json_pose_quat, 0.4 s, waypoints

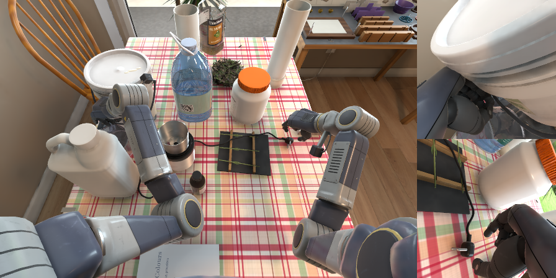R 502 -302 65, 18 -17 -97, 70 72 0, 24, tips 15 20 124, 15 74 125, 6 43 74, -10 40 66, -21 40 59. L 520 311 121, 8 15 -99, -42 -89 -17, 0, tips 16 -47 118, 21 -55 123, 4 -53 123, -12 -57 120, -28 -88 109. Base. Head 0 57. Camera 103 -1 658, 54 0 -84, 0 -100 0
{"right": {"position": [0.502, -0.302, 0.065], "rotation": [0.116, 0.374, 0.919, -0.044], "gripper": 0.024, "thumb": [0.015, 0.020, 0.124], "index": [0.015, 0.074, 0.125], "middle": [0.006, 0.043, 0.074], "ring": [-0.010, 0.040, 0.066], "little": [-0.021, 0.040, 0.059]}, "left": {"position": [0.520, 0.311, 0.121], "rotation": [0.080, -0.972, 0.218, -0.021], "gripper": 0.000, "thumb": [0.016, -0.047, 0.118], "index": [0.021, -0.055, 0.123], "middle": [0.004, -0.053, 0.123], "ring": [-0.012, -0.057, 0.120], "little": [-0.028, -0.088, 0.109]}, "base": [0.000, 0.000, 0.000], "head": [0.001, 1.001]}

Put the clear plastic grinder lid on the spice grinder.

{"right": {"index": [0.015, 0.075, 0.125]}, "left": {"position": [0.519, 0.311, 0.120], "rotation": [0.078, -0.973, 0.217, -0.017], "gripper": 0.013, "thumb": [0.015, -0.029, 0.123], "index": [0.021, -0.061, 0.125], "middle": [0.004, -0.056, 0.125], "ring": [-0.012, -0.060, 0.121], "little": [-0.028, -0.089, 0.109]}, "head": [-0.002, 1.000]}
